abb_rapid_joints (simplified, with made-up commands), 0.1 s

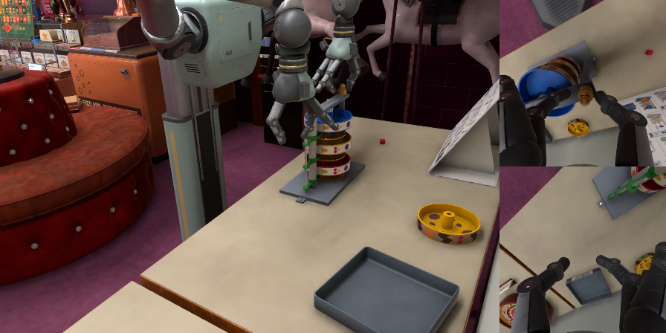R joints 135 46 -134 106 -74 26 83, 512 -318 1047, -1 0 -100, 51 86 -1, 41, tips 0 -30 145, 23 102 129, 0 29 147, -23 98 133. L joints 129 20 -115 112 -63 29 63, 469 53 1061, 1 -5 -100, 47 88 -4, 36, tips 0 28 145, 23 -101 131, 0 -26 147, -23 -103 129. Torso joints 730. Base. Camera 942 -1075 1385, -54 73 -43, 82 57 -6
T_ROB_R: MoveAbsJ [134.5,45.9,-133.6,105.9,-73.8,26.0,82.9], v10, fine, tool0;
T_ROB_R: g_MoveTo 40.8;
T_ROB_R: Set_thumb [0.0,-29.8,145.0];
T_ROB_R: Set_index [23.0,102.4,129.3];
T_ROB_R: Set_middle [0.0,28.7,146.7];
T_ROB_R: Set_ring [-23.0,98.2,133.0];
T_ROB_L: MoveAbsJ [128.7,20.0,-115.2,111.7,-63.2,29.1,63.5], v10, fine, tool0;
T_ROB_L: g_MoveTo 36.4;
T_ROB_L: Set_thumb [0.0,27.8,144.9];
T_ROB_L: Set_index [23.0,-100.7,131.0];
T_ROB_L: Set_middle [0.0,-26.2,146.6];
T_ROB_L: Set_ring [-23.0,-103.1,128.8];
Set_torso [729.9];
Set_base [0.0,0.0,0.0];

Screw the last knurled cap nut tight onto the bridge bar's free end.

T_ROB_R: MoveAbsJ [134.6,45.9,-133.6,105.9,-73.8,26.0,82.9], v10, fine, tool0;
T_ROB_R: g_MoveTo 41.0;
T_ROB_R: Set_thumb [0.0,-29.9,144.2];
T_ROB_R: Set_index [23.0,102.3,129.4];
T_ROB_R: Set_middle [0.0,29.1,146.2];
T_ROB_R: Set_ring [-23.0,101.9,129.4];
T_ROB_L: MoveAbsJ [127.1,20.4,-113.1,111.1,-65.6,28.3,86.7], v100, fine, tool0;
T_ROB_L: g_MoveTo 36.6;
T_ROB_L: Set_thumb [0.0,28.3,144.8];
T_ROB_L: Set_index [23.0,-103.4,128.4];
T_ROB_L: Set_middle [0.0,-26.5,146.3];
T_ROB_L: Set_ring [-23.0,-102.6,129.5];
Set_base [0.2,-0.2,0.0];
